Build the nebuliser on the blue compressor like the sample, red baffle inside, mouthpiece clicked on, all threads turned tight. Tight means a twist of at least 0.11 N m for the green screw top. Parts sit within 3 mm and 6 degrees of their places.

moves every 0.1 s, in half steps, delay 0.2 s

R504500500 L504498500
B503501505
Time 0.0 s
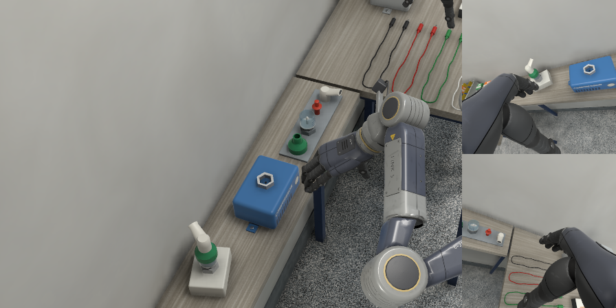C549 R579791598489599499427492568096t515488623i521606624m504606625r487607622l472604602e598802537 L517807495497600508600503501096t515512623i521394624m504394625r487393622l472396602e535780417

B510504518
L500500500 B519509535
R493500498 B527513550
B532516561
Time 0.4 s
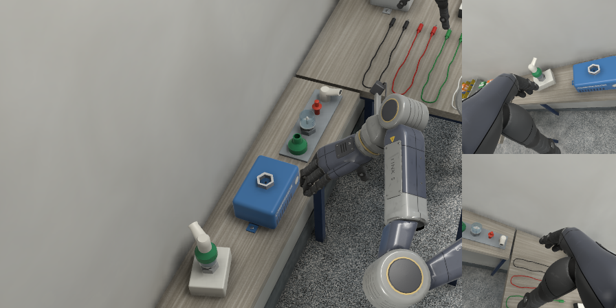C549 R573791597488599499425492566096t515488623i521606624m504606625r487607622l472604602e595802536 L515806491497600507600503504096t515512623i521394624m504394625r487393622l472396602e534780415

B535518566
B534518565
B531516559
B525512548
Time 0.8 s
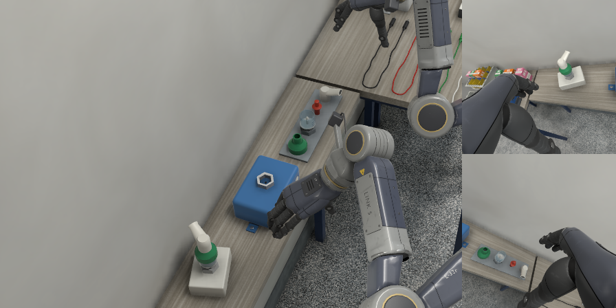C549 R539792585490599497415493553096t515488623i521606624m504606625r487607622l472604602e570802528 L499807472496600507598502520096t515512623i521394624m504394625r487393622l472396602e531780398

B517508533
B507504515
hold
hold
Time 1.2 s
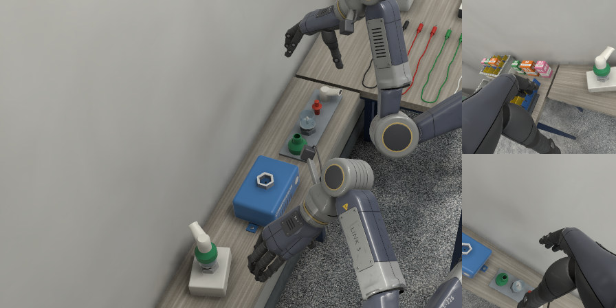C549 R511791568490599496408493540096t515488623i521606624m504606625r487607622l472604602e551802517 L488807450495600507594502535096t515512623i521394624m504394625r487393622l472396602e532780383

hold
hold
hold
hold
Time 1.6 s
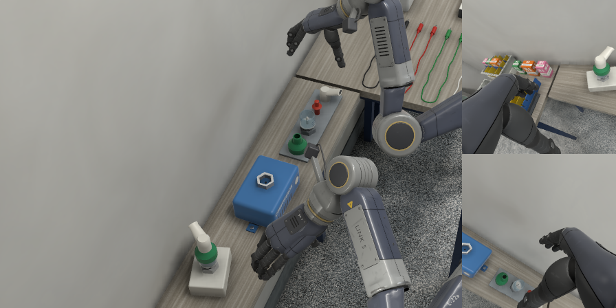C549 R512791568490599495408492539096t515488623i521606624m504606625r487607622l472604602e550802517 L490806450495600506594503535096t515512623i521394624m504394625r487393622l472396602e532780383

hold
hold
hold
hold
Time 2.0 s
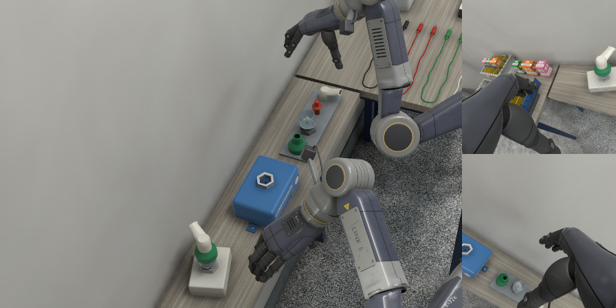C549 R511791568490599496408493539096t515488623i521606624m504606625r487607622l472604602e550802517 L488807450495600506594502535096t515512623i521394624m504394625r487393622l472396602e532780383

Ri499500500m500496500
Ri497500500m500476497r500484501l500495502
Ri496500500m501449480r500456492l502471507
Ri495500500m502444456r502437465l506442492
Rm502464456r503451448l507441464
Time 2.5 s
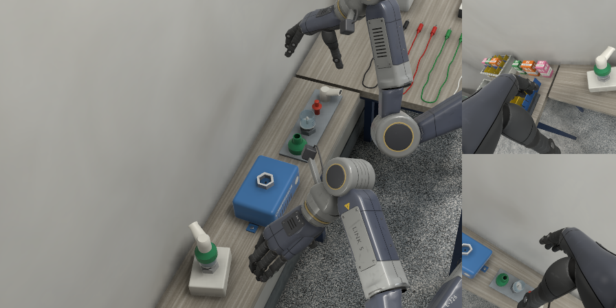C549 R511791568490599496408493539096t515488623i520606624m504599625r487604622l472603603e550802517 L489807450495600506594503535096t515512623i521394624m504394625r487393622l472396602e532780383

Rm501486472r503477456l505465455
Rr501496478l501492466
Rm500499495l500500485
Rr500500496l500500494
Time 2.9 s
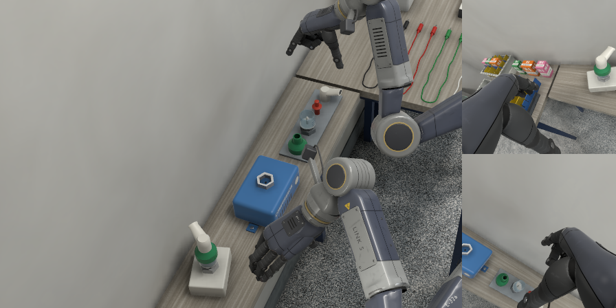C549 R511791568490599496408492539072t515488623i515605624m506545580r490540575l479538575e550802517 L489807450495600506594503535096t515512623i521394624m504394625r487393622l472396602e532780383

hold
Rr500500498
Rr500500499
hold
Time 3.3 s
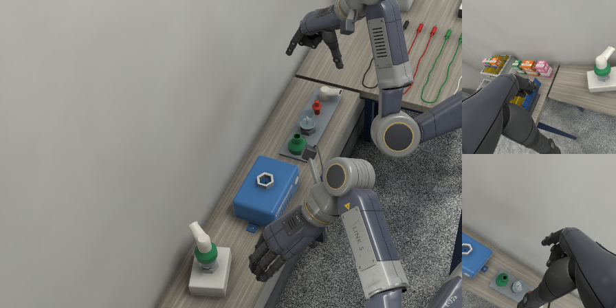C549 R511791568490599496408492539072t515488623i515605624m506544575r490540567l478539560e550802517 L489807450495600506594503535096t515512623i521394624m504394625r487393622l472396602e532780383

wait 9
R513522510498506505500t500505502i500490502e505506481
R520544518493514509500t500512502i500484502e511512461
R523550519490520513500t500511501e514516454
R521546520489526517500t500512500i500495500e516524464
R521544520490530519500t500499500e519536471
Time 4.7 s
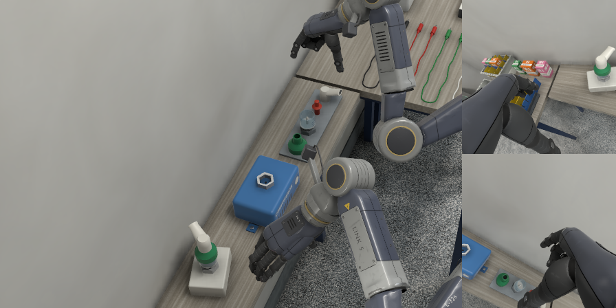C549 R513796570486599494411490544063t515493624i515597626m506544575r490540566l478539560e551803513 L489807450495600506594503535096t515512623i521394624m504394625r487393622l472396602e532780383

R522544517488530518500t500513501i501485500m500500498r500501498l501500499
R522544517488528518500t500503500i500498500m500500499r500501500l501500500
R520544518488528518500t501521499i501483499m500500498r500500499l501500499
R520544518488528518500t500497499i499507500m500500501r500500501l500500501
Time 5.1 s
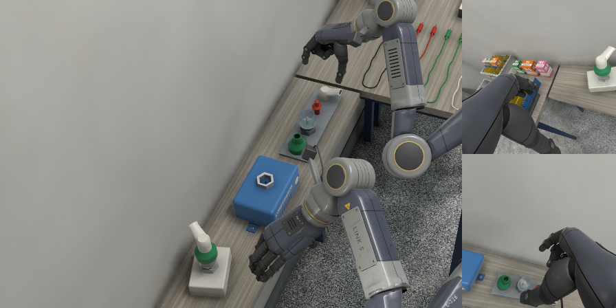C549 R516806573472595489423484562050t515501625i515589626m506544574r490540566l478539560e555810506 L489807450495600506594503535096t515512623i521394624m504394625r487393622l472396602e532780383

R521544515488528520500e532550479
R521544515488530520500i499511500e537550479
R522544517488530518500e537542475
R520544518488528518500e538536470
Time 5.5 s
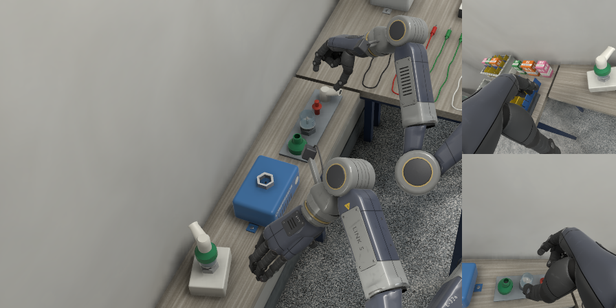C549 R519816577456589488441481579041t515509625i515585626m506544574r490540566l479539560e561819501 L489807450495600506594503535096t515512623i521394624m504394625r487393622l472396602e532780383

R519546516488528518500e540532471
R519546516488528518500e541530469
R518546514488530520500e544522465
R516546513488530520500
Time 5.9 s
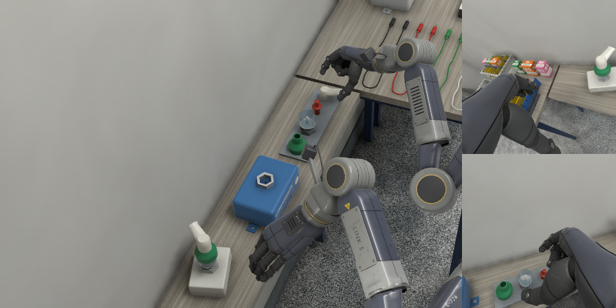C549 R523825580442581491462483591048t515504625i515590626m506544574r490540566l479539560e570827496 L489807450495600506594503535096t515512623i521394624m504394625r487393622l472396602e532780383

R511546513488528518500
R507548512488528518500
R504550511488528518500
R499550509488528518500
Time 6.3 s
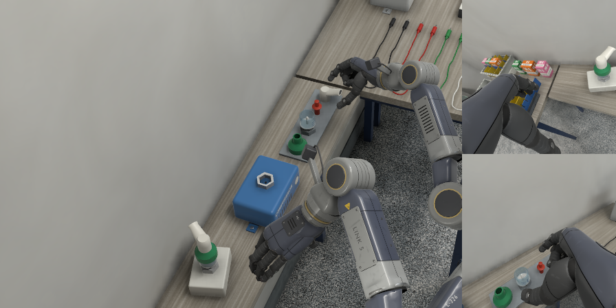C549 R525835584430571498485488598048t515504625i515590626m506544574r490540566l479539560e579831489 L489807450495600506594503535096t515512623i521394624m504394625r487393622l472396602e532780383

R494550507489528517500
R490550506492522512500
R487544505495514509500
R493526503
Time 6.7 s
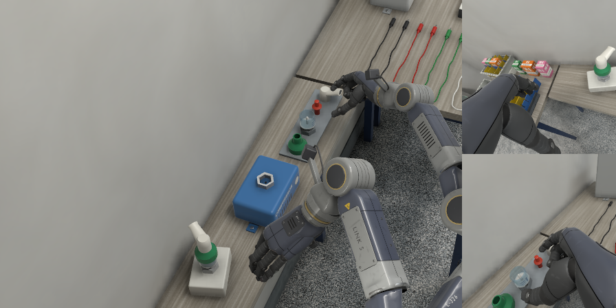C549 R524846586421561507507497600048t515504625i515590626m506544575r490540566l479539560e584829482 L489807450495600506594503535096t515512623i521394624m504394625r487393622l472396602e532780383

hold
hold
R503498501
hold
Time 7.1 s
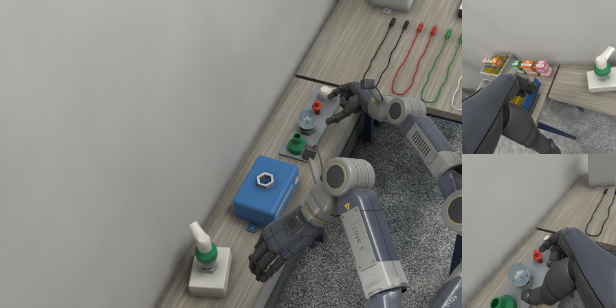C549 R522852587420559511513500599048t515504625i515590626m506544575r490540566l479539560e585828481 L489807450495600506594503535096t515512623i521394624m504394625r487393622l472396602e532780383

hold
hold
R503498503
hold
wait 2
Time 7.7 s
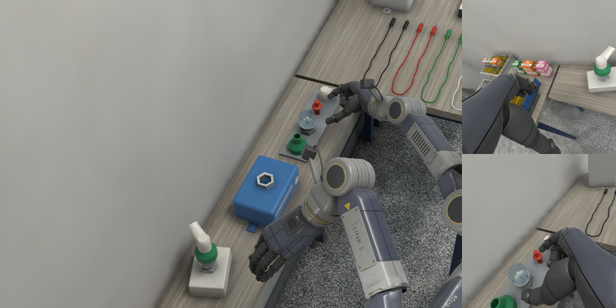C549 R522851587420559511513500599048t515504625i515590626m506544575r490540566l479539560e584828481 L489807450495600506594503535096t515512623i521394624m504394625r487393622l472396602e532780383

R478516504t500505500i500493500
R454532507i500491500
R446536510
R454532509t500504500
R466526507t500504500
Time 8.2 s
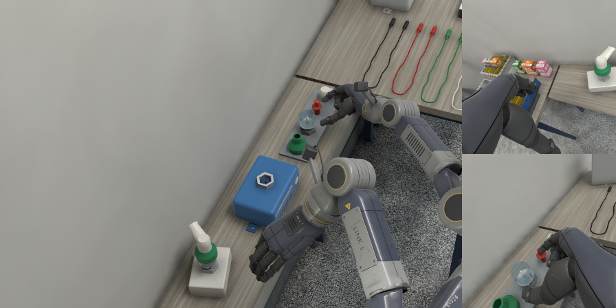C549 R517855587420559511513500599042t515507625i515584626m506544575r490540566l479539560e582827482 L489807450495600506594503535096t515512623i521394624m504394625r487393622l472396602e532780383

R475518503
R488508503t500503500i501495500l500500499
Rt501515498i502483497m500500497r500500498l500500498
Rt500504500i500495500m500500499r500500499l500500499
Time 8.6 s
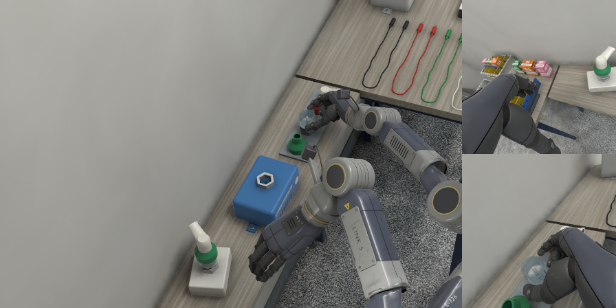C549 R508861589420559511513500599036t515512624i515581626m506544575r490540566l479539560e578826486 L489807450495600506594503535096t515512623i521394624m504394625r487393622l472396602e532780383

Rt499498500i499505500m500500501r499500500
Ri499511501m500500502r500500501l500500501
Ri500507500r500500501
Ri500502500
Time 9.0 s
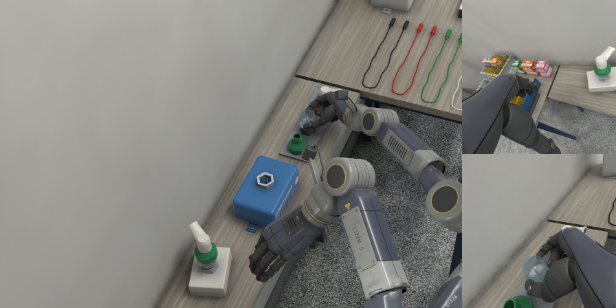C549 R508861589420559511513500599027t515517624i515574625m506544573r490540565l479539559e577826486 L489807450495600506594503535096t515512623i521394624m504394625r487393622l472396602e532780383

Rt500510500i500490500
Rt501513500i500488500
Rt500512500i500488500
Rt500503499i500497499m500500499
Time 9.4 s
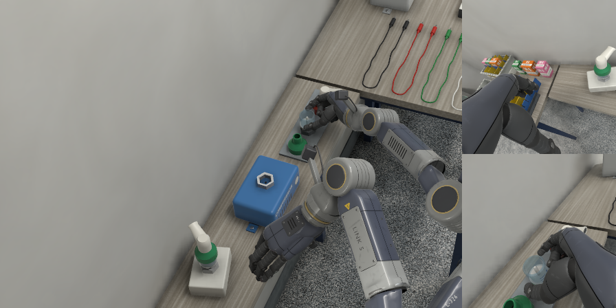C549 R508861589420559511513500599032t515514624i515579626m506544575r490540566l478539560e577826486 L489807450495600506594503535096t515512623i521394624m504394625r487393622l472396602e532780383

Rt500507498i501491498m500500497r500500498l501500498
Rt501514496i502485496r500500497
Rt502517496i502484496m500500497l501501497e503506501
Rt502517496i502483496m500500497r500500497l501500497e517526506
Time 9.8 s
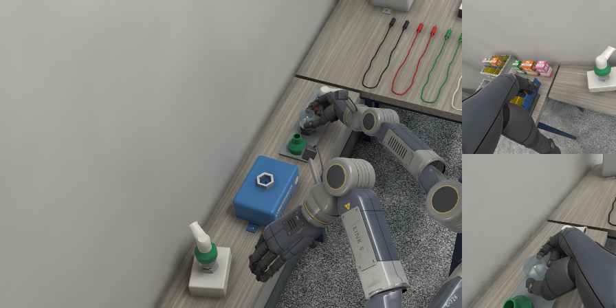C549 R508861589420559511513500599022t515521625i515573626m506544574r490540566l478539560e577826486 L489807450495600506594503535096t515512623i521394624m504394625r487393622l472396602e532780383

Rm500500497r500500497e530542512
Rm500500497r500500497l500500498e535550518
Rm500500497r500500497l500500498e538552521
Re541554527
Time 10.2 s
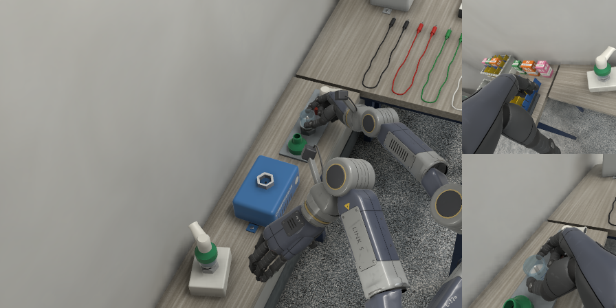C549 R508861589420559511513500599020t515523624i515572625m506544570r490540562l479539556e581831487 L489807450495600506594503535096t515512623i521394624m504394625r487393622l472396602e532780383

Rm500500497r500501497l500501498e544554534
Re544552541
Rm500500497l500501498e544548545
R503496501m500501498r499501498e540544547
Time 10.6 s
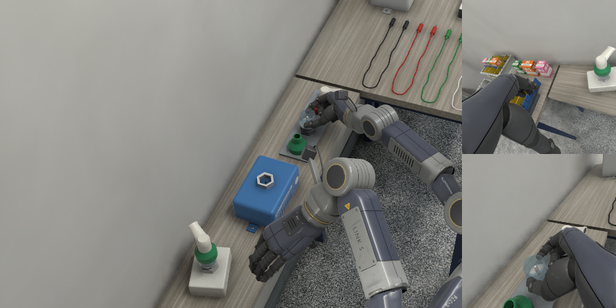C549 R508861589420559511513500599020t515523624i515572625m506544566r491540559l479540554e590843493 L489807450495600506594503535096t515512623i521394624m504394625r487393622l472396602e532780383

R503480501e523528536
R503460501e498506516
R502438499m500500499r500502499l500501499e474488499
R501424497e460478492
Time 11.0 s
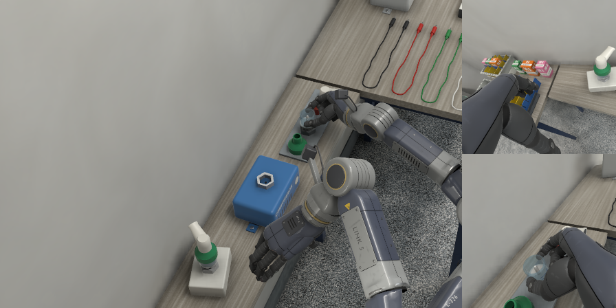C549 R508860589420559511514500599021t515523624i515572625m506545563r490541557l479541552e598852502 L489807450495600506594503535096t515512623i521394624m504394625r487393622l472396602e532780383

R499422487e460474486
R498430473
R493448454
R487466434
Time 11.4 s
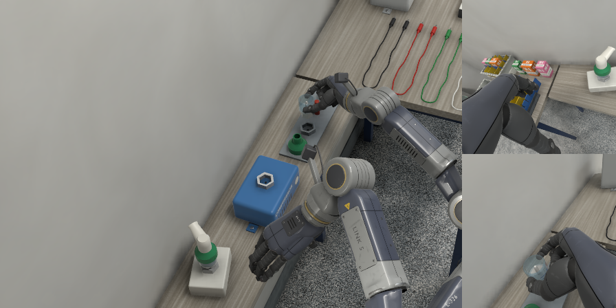C549 R507845587420559511513500599021t515523624i515572625m506545563r490543556l478542551e591848501 L489807450495600506594503535096t515512623i521394624m504394625r487393622l472396602e532780383

R484484414
R480496400
R478500395
R478500395
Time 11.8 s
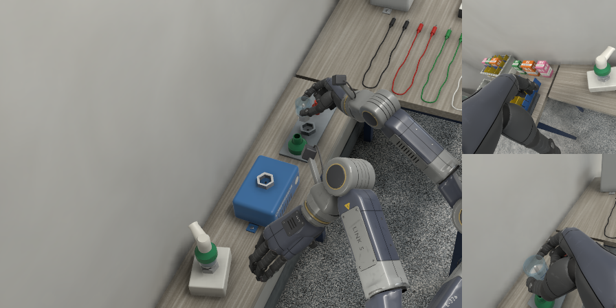C549 R505837576420559511514500599021t515523624i515572625m506545562r490543556l478542551e593844493 L489807450495600506594503535096t515512623i521394624m504394625r487393622l472396602e532780383

R479502397
R481500402
R486500422e515488479
R491500445e509488484
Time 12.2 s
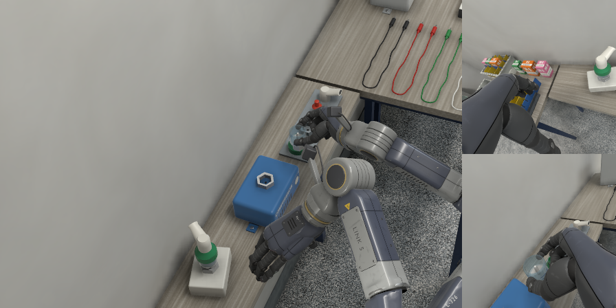C549 R500837550420559511514500599021t515523624i515572625m506545562r490543556l478542551e601843486 L489807450495600506594503535096t515512623i521394624m504394625r487393622l472396602e532780383

R496500474e503494490
hold
hold
hold
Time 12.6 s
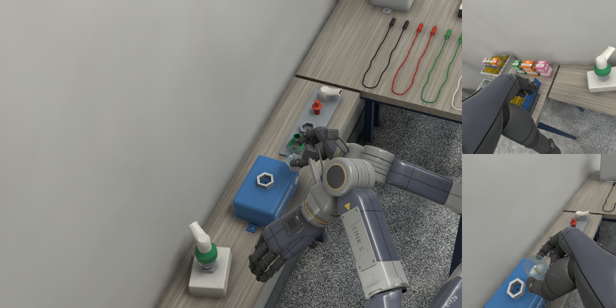C549 R498837537420559511514499599021t515523624i515572625m506545562r490543556l478542551e603841483 L489807450495600506594503535096t515512623i521394624m504394625r487393622l472396602e532780383

R473498498498498501500
R444498494
R429500494
R431502493
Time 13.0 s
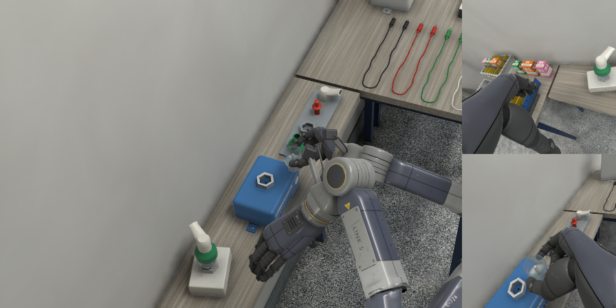C549 R495837537420559510513500599021t515523624i515572625m506545562r490543556l478542551e601840482 L489807450495600506594503535096t515512623i521394624m504394625r487393622l472396602e532780383

R453510495
R478522498
R494524500
R500524500e503504503
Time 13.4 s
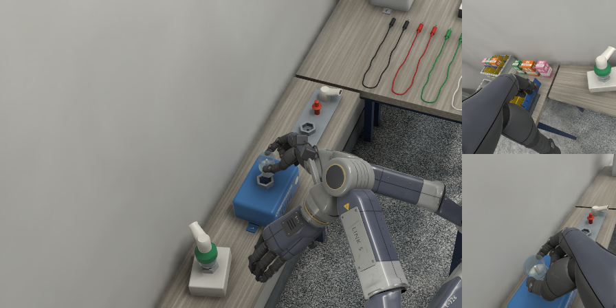C549 R481839535420559510513500599021t515523624i515572625m506545562r490543556l478542551e590835483 L488807450495600506594502535096t515512623i521394624m504394625r487393622l472396602e532780383

R503524501
R503522501
R503514501
hold
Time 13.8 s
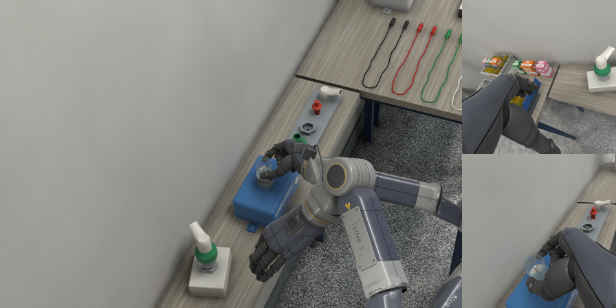C549 R480843535420559510513500599021t515523624i515572625m506545562r490543556l478542551e591837484 L489807450495600506594503535096t515512623i521394624m504394625r487393622l472396602e532780383

hold
hold
hold
Rt501508499i501491499
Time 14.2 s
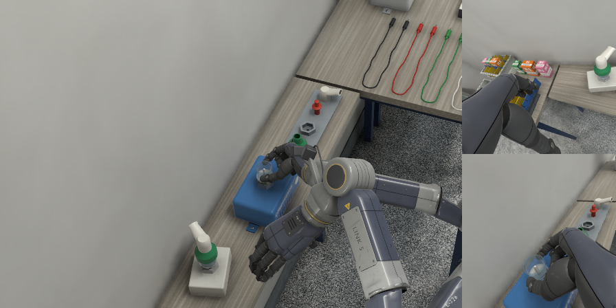C549 R480846535420559510513500599021t515523624i515572625m506545562r490543556l478542551e591838485 L489807450495600506594503535096t515512623i521394624m504394625r487393622l472396602e532780383

Rt499500500i500499500
Rt500498500i500501500
Rt500498500i500503500
R503498501t500497500i500504500
Rt500495500i500505500m500499503r500499502l500499501
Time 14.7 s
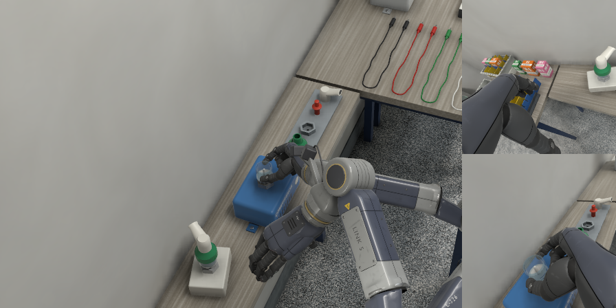C549 R480846535420559510513500599023t515521624i515573625m506545562r490543556l478542551e591837485 L489807450495600506594503535096t515512623i521394624m504394625r487393622l472396602e532780383

Rm500499506r500496504l501498505
Rr500499505l500499504
Rm500500506r500499503l501498504
Rm500500506r500501505l500499505
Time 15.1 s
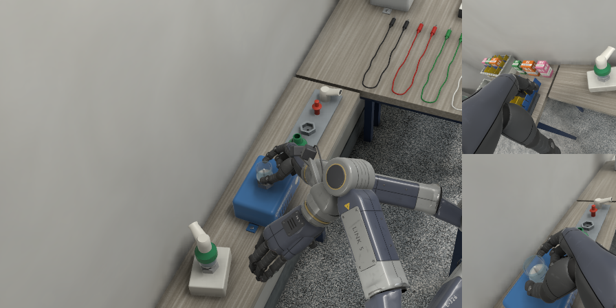C549 R480846535420559510513500599028t515517624i515577625m506544564r490543557l478541551e591837485 L489807450495600506594503535096t515512623i521394624m504394625r487393622l472396602e532780383

Rm500500505
R504498500
R513490501r500500502
R530476499m500500501
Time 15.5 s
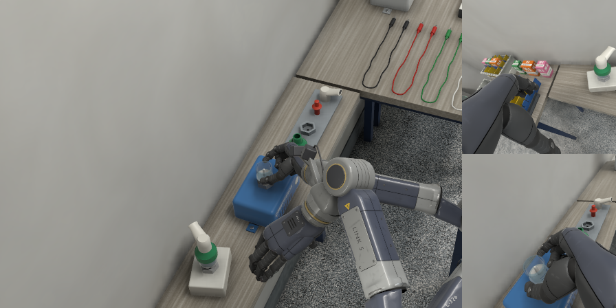C549 R480846535420559510513500599031t515515624i515578625m506543572r490541562l478539557e591837485 L489807450495600506594503535096t515512623i521394624m504394625r487393622l472396602e532780383

R545462500r500499501
R555456504r500499501
R561466525500504500500e526504490
R563484557500506500500e522512500
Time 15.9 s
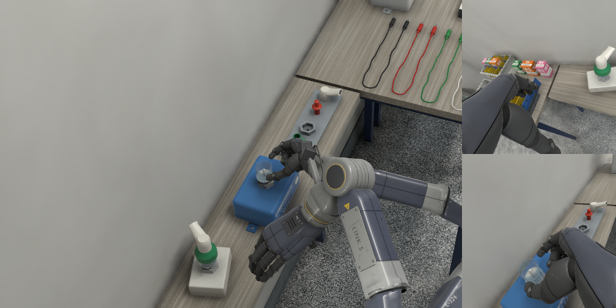C549 R484842535420559510513500599031t515515624i515578625m506543574r490541565l478539559e595838483 L489807450495600506594503535096t515512623i521394624m504394625r487393622l472396602e532780383

R561502579500508500500e516520513
R558512589500510500500e512522521
R557514591500510500500e509522524
R555516592500510500500e506522526
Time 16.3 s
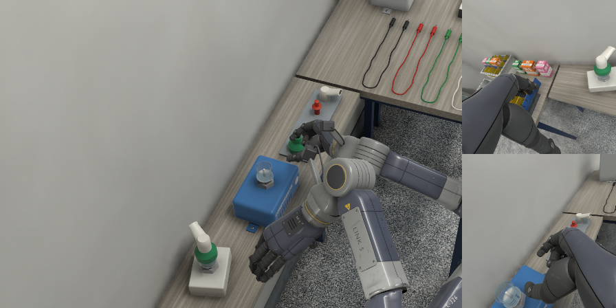C549 R496837543420559512515501599031t515515624i515578625m506543574r490540566l478539559e600841484 L489807450495600506594503535096t515512623i521394624m504394625r487393622l472396602e532780383

R555518592500510500500e502522527
R557522590500510500500e503524531
R557526590500510500500e504524533
R557528590500510500500
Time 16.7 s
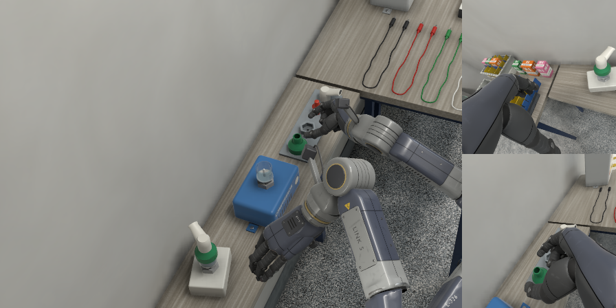C549 R509841566421559519523501597031t515515624i515578625m506543574r490540566l478539559e602846489 L489807450495600506594503535096t515512623i521394624m504394625r487393622l472396602e532780383

R554528588500510500500
R553530585500510500500
R548530574500508500500
R537524556
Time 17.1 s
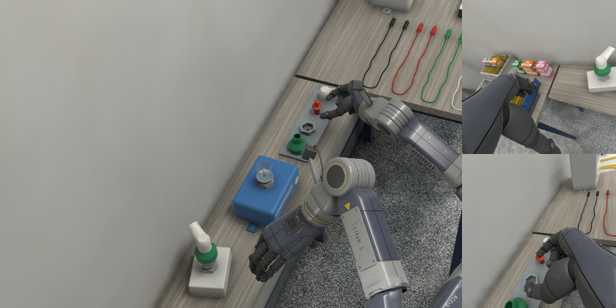C549 R520847585423559524530501595031t515515624i515578625m506543574r490540566l478539559e603851497 L489807450495600506594503535096t515512623i521394624m504394625r487393622l472396602e532780383

R523514536
R510504515
hold
hold
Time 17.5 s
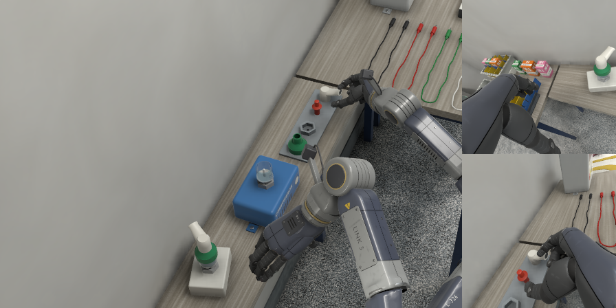C549 R528852598424559527533501594031t515515624i515578625m506543574r490540566l478539559e605855504 L489807450495600506594503535096t515512623i521394624m504394625r487393622l472396602e532780383

R502500499
R498504501t500504500i500496500
R479518506t500512500i500488500
R458530514t500505500i500496500l501500500
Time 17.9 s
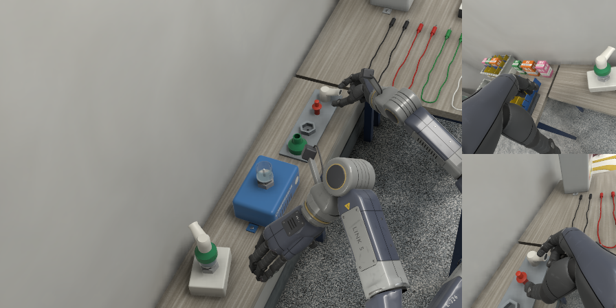C549 R528852598424559527533500594031t515515624i515578625m506543574r490540566l478539559e605855504 L489807450495600506594503535096t515512623i521394624m504394625r487393622l472396602e532780383

R452536519502502499500t500501500i500498500
R457534517t500503500i500496500
R466526513t500503500
R478516509t500504500
